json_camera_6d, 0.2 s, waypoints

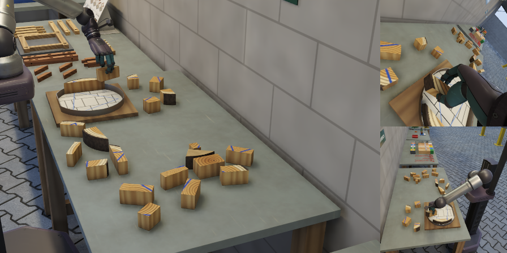R -353 -243 2251, 1 90 43, 64 32 -70, 25, tips 15 25 124, 24 65 125, 6 65 126, -10 42 56, -22 42 51. Base. Camera 892, 1 -90 -44
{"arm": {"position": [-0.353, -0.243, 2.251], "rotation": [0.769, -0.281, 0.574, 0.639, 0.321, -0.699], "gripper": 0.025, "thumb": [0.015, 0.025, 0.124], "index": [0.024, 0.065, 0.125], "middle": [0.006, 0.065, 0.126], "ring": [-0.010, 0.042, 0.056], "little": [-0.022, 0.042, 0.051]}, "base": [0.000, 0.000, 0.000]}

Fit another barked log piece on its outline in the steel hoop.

{"arm": {"position": [-0.384, -0.244, 2.255], "rotation": [0.921, -0.160, 0.355, 0.389, 0.380, -0.839], "gripper": 0.010, "thumb": [0.018, 0.052, 0.115], "index": [0.022, 0.053, 0.122], "middle": [0.005, 0.051, 0.120], "ring": [-0.010, 0.042, 0.056], "little": [-0.021, 0.041, 0.051]}, "base": [0.000, 0.000, 0.000]}
